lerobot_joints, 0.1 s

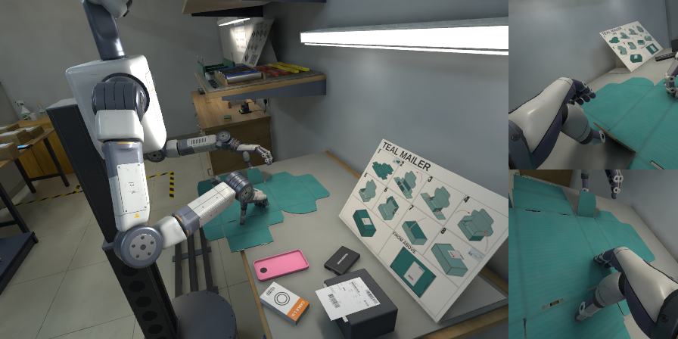R joints -9 27 -22 115 41 -59 -18, 364 -109 930, -9 14 -99, 70 71 4, 96, tips 15 -12 123, 21 106 124, 5 106 124, -13 107 122, -28 104 102. L joints -8 19 -7 103 75 -41 -45, 479 120 990, 26 -55 -79, -75 40 -53, 69, tips 14 -4 125, 21 -88 126, 4 -88 125, -12 -89 122, -28 -91 109. Torso joints 914. Base. Camera 223 -959 1540, 18 87 -45, 96 -26 -11
{"right_j1.pos": -9.2, "right_j2.pos": 27.2, "right_j3.pos": -22.0, "right_j4.pos": 114.6, "right_j5.pos": 41.4, "right_j6.pos": -59.4, "right_j7.pos": -17.6, "right_grip.pos": 100, "right_thumb_x.pos": 14.7, "right_thumb_y.pos": -12.5, "right_thumb_z.pos": 122.5, "right_index_x.pos": 21.1, "right_index_y.pos": 105.7, "right_index_z.pos": 124.2, "right_middle_x.pos": 5.2, "right_middle_y.pos": 106.3, "right_middle_z.pos": 124.5, "right_ring_x.pos": -12.5, "right_ring_y.pos": 106.7, "right_ring_z.pos": 121.6, "right_little_x.pos": -28.1, "right_little_y.pos": 104.4, "right_little_z.pos": 102.2, "left_j1.pos": -8.2, "left_j2.pos": 18.7, "left_j3.pos": -6.8, "left_j4.pos": 103.0, "left_j5.pos": 75.3, "left_j6.pos": -40.5, "left_j7.pos": -44.5, "left_grip.pos": 72, "left_thumb_x.pos": 13.7, "left_thumb_y.pos": -3.9, "left_thumb_z.pos": 124.5, "left_index_x.pos": 20.9, "left_index_y.pos": -88.1, "left_index_z.pos": 125.8, "left_middle_x.pos": 4.1, "left_middle_y.pos": -88.0, "left_middle_z.pos": 125.3, "left_ring_x.pos": -12.4, "left_ring_y.pos": -88.8, "left_ring_z.pos": 121.7, "left_little_x.pos": -27.9, "left_little_y.pos": -90.6, "left_little_z.pos": 108.7, "t1.pos": 914.2, "forward.pos": 0.0, "left.pos": 0.0, "turn_left.pos": 0.0}

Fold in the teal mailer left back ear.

{"right_j1.pos": -8.6, "right_j2.pos": 26.9, "right_j3.pos": -22.5, "right_j4.pos": 113.5, "right_j5.pos": 41.2, "right_j6.pos": -60.4, "right_j7.pos": -17.3, "right_grip.pos": 100, "right_thumb_x.pos": 15.6, "right_thumb_y.pos": -12.5, "right_thumb_z.pos": 122.5, "right_index_x.pos": 21.1, "right_index_y.pos": 105.6, "right_index_z.pos": 124.3, "right_middle_x.pos": 3.2, "right_middle_y.pos": 107.2, "right_middle_z.pos": 125.5, "right_ring_x.pos": -12.6, "right_ring_y.pos": 106.7, "right_ring_z.pos": 121.6, "right_little_x.pos": -28.1, "right_little_y.pos": 104.3, "right_little_z.pos": 102.2, "left_j1.pos": -6.0, "left_j2.pos": 16.3, "left_j3.pos": -11.1, "left_j4.pos": 105.5, "left_j5.pos": 60.6, "left_j6.pos": -42.2, "left_j7.pos": -33.6, "left_grip.pos": 70, "left_thumb_x.pos": 15.8, "left_thumb_y.pos": -6.0, "left_thumb_z.pos": 124.5, "left_index_x.pos": 20.9, "left_index_y.pos": -87.8, "left_index_z.pos": 125.7, "left_middle_x.pos": 4.1, "left_middle_y.pos": -88.2, "left_middle_z.pos": 125.3, "left_ring_x.pos": -12.5, "left_ring_y.pos": -89.0, "left_ring_z.pos": 121.6, "left_little_x.pos": -27.9, "left_little_y.pos": -90.5, "left_little_z.pos": 108.8, "t1.pos": 913.6, "forward.pos": 0.0, "left.pos": -0.2, "turn_left.pos": 0.0}
